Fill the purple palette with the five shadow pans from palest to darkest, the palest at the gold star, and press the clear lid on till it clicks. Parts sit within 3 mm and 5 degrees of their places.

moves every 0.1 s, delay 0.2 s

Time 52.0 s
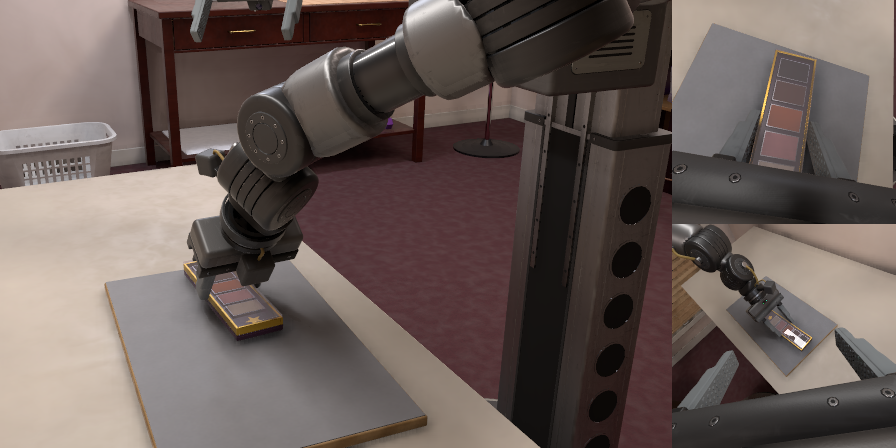C522 R472533494489563423402505519110e443495595 L471600450472579555589500546053e537512384

L500502500
L500503500
L501503500
L501502500500500500515
hold
hold
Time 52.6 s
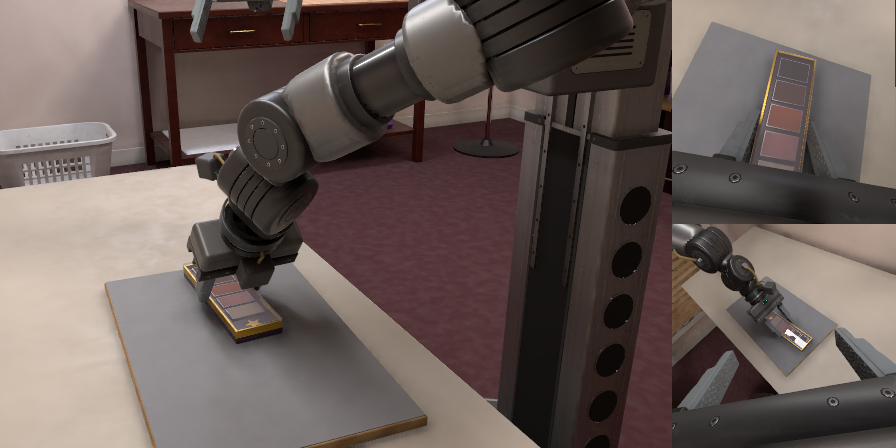C522 R472533494489563423402505519110e443495595 L471601450471578555589500546053e537513384

L500500500
L500496500
L500488500
L503479499
L507472498e508479493
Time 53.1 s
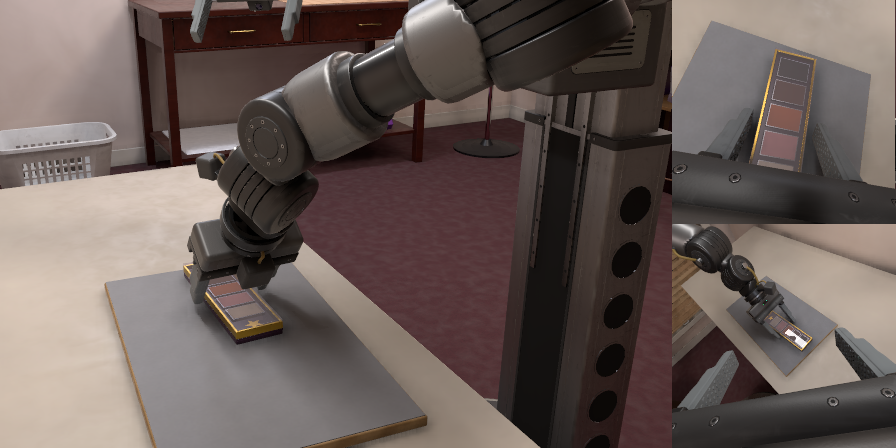C522 R472533494489563423402505519110e443495595 L471600450472579555589499546068e537512384

L515466497e514474489
L525459495
L530459494500501500500
L528468494
L520480496
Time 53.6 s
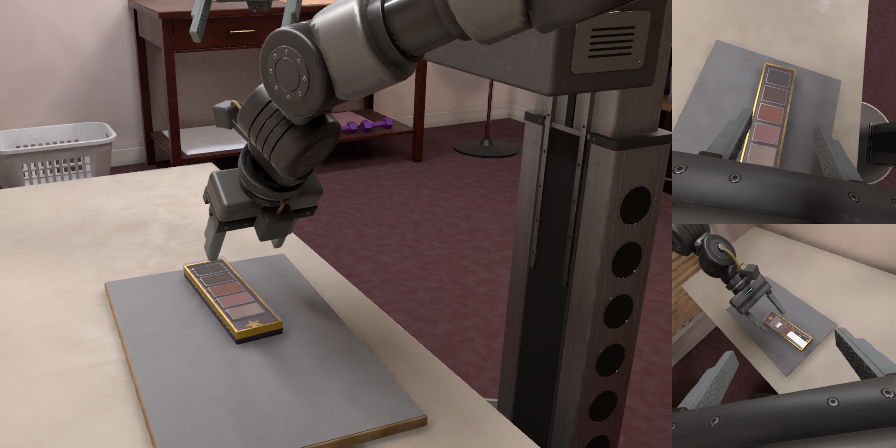C522 R472533494489563423402505519110e443495595 L478584448471579555589500547068e544502380

L510491498
hold
hold
hold
hold
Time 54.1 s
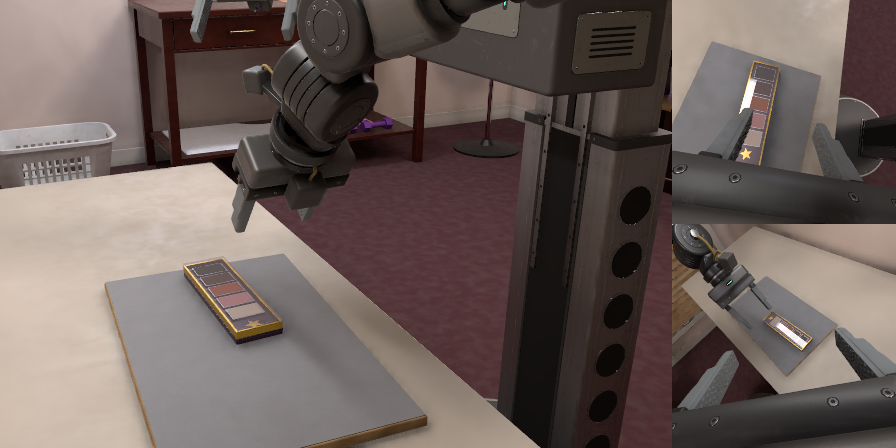C522 R472533494489563423402505519110e443495595 L485577446472579555589500546068e552497376

hold
hold
hold
hold
hold
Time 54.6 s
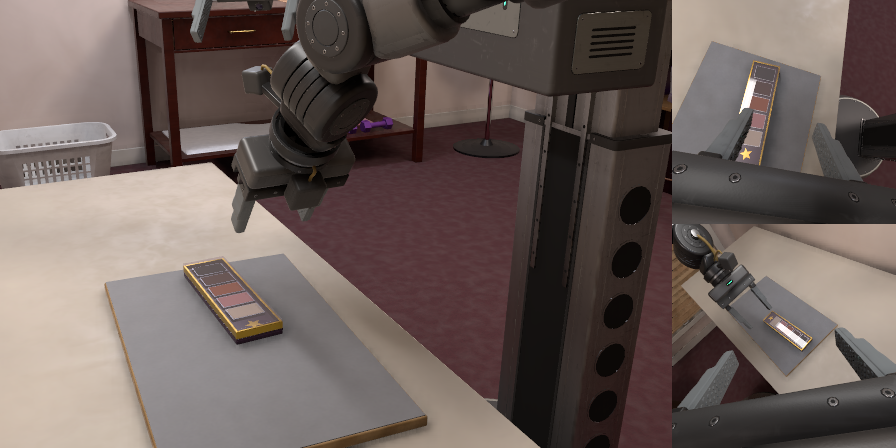C522 R472533494489563423402505519110e443495595 L485577446472579555589500546068e552497376

hold
hold
hold
hold
hold
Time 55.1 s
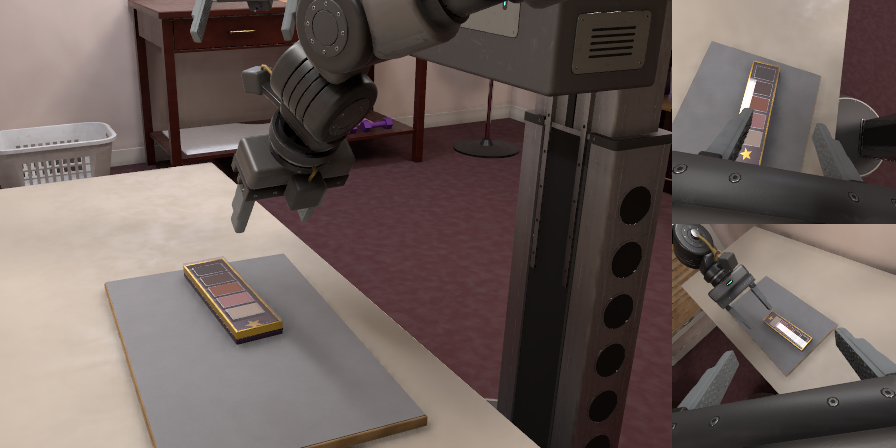C522 R472533494489563423402505519110e443495595 L485577446472579555589500546068e552497376

done
